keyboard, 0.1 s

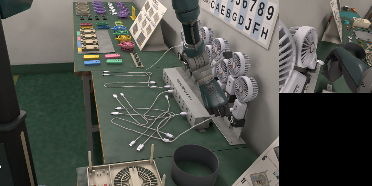R 330 552 818, 48 87 13, 10 9 -99, 0, tips 17 38 107, 19 51 108, 7 45 64, -10 43 57, -22 42 52. Base. Camera 1470, 2 51 86, 100 -4 0

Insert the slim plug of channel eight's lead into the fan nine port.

> d1
